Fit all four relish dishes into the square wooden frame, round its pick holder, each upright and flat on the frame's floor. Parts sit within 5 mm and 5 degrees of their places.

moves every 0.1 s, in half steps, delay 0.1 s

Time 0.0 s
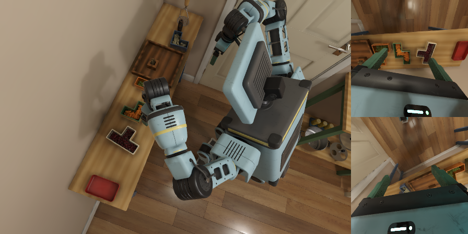C570 R576705400500600500441500419110e635673443 L502701319500600500441500419110e533661250

hold
B500501501
B502504503
B504509505
B506514507
B507518510
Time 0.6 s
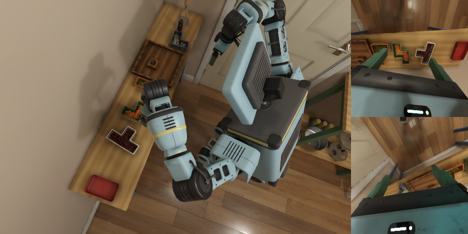C570 R574705399500600500442500419110e632673442 L500700317499600500442499419110e532661248

B508521513
B509525515
B511528516
B512531518
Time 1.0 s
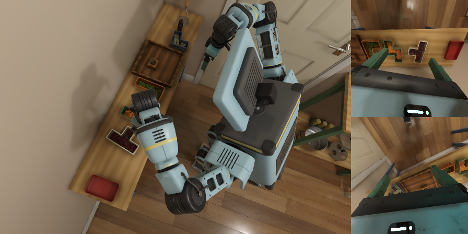C570 R563705391500600500445500416110e620673436 L492701306499600500445499416110e526661239

B513533520
B514535521
B514537521
B514538521
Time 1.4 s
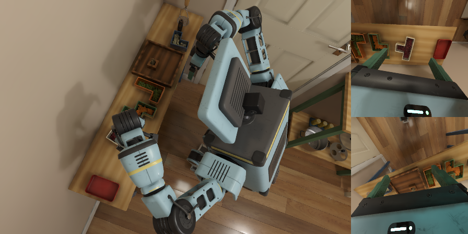C570 R545705377500600500450500413110e600673426 L480701288500600500450499413110e518661223

B515538522
B515537522
B514536522
B514535521
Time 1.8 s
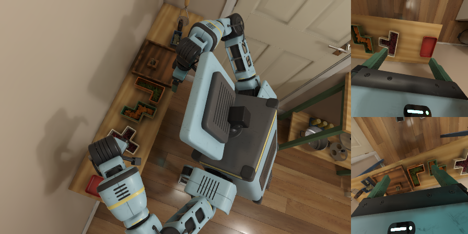C570 R526705360500600500456500410110e577673412 L467701267500600500456500410110e509661205

B513534520
B512532518
B511529517
B510525515
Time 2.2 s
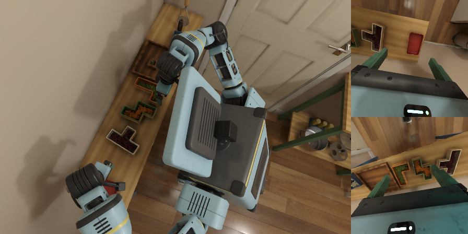C570 R510705344501600500462500408110e558673399 L457701247500600500462500408110e503661188

B509522513
B507518511
B506514508
B504510506
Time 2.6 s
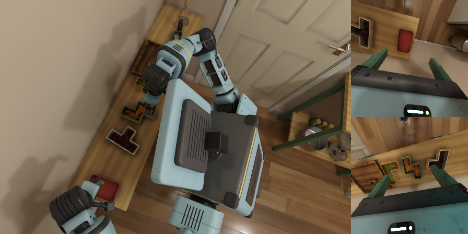C570 R500705333501600500465500406110e546673390 L451701234500600500465500406110e500661177

B502506503
hold
hold
hold
